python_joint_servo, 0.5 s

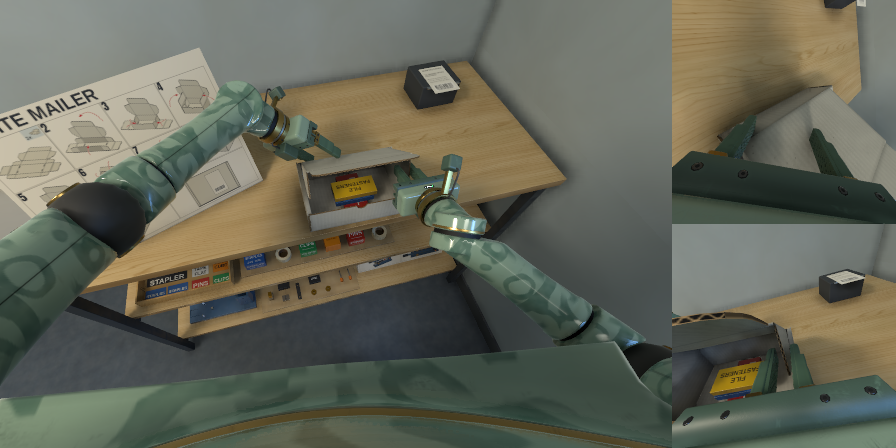R joints 11 33 -36 111 -10 -46 68, 524 -187 928, 93 15 -33, 16 -99 0, 18. L joints 62 8 -59 47 104 -69 18, 598 -14 911, 11 -67 -74, -40 -71 58, 75. Torso joints 388. Base. Camera 117 -6 1408, 51 -4 -86, -8 -100 0
right.servo_j([0.184, 0.568, -0.625, 1.933, -0.174, -0.801, 1.184])
right.gripper.move(0.018)
left.servo_j([1.080, 0.131, -1.022, 0.820, 1.821, -1.210, 0.317])
left.gripper.move(0.075)
torso.move(0.388)
base.move(0.000, 0.000, 0.000)

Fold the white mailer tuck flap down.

right.servo_j([0.190, 0.816, -0.576, 2.174, 0.262, -1.043, 1.088])
right.gripper.move(0.000)
left.servo_j([1.080, 0.129, -1.022, 0.815, 1.823, -1.213, 0.315])
